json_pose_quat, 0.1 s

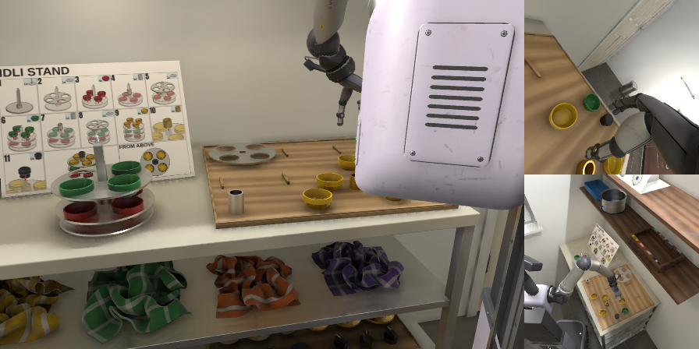R 174 -537 145, -2 3 -100, -84 -54 0, 69, tips 13 -2 104, 20 80 105, 6 80 106, -8 34 55. Base. Camera 91 471 384, 28 -89 -35, -95 -30 0
{"arm": {"position": [0.174, -0.537, 0.145], "rotation": [0.010, -0.876, 0.482, 0.015], "gripper": 0.069, "thumb": [0.013, -0.002, 0.104], "index": [0.020, 0.080, 0.105], "middle": [0.006, 0.080, 0.106], "ring": [-0.008, 0.034, 0.055]}, "base": [0.000, 0.000, 0.000]}

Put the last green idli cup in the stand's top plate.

{"arm": {"position": [0.115, -0.591, 0.106], "rotation": [0.003, -0.771, 0.637, 0.005]}}
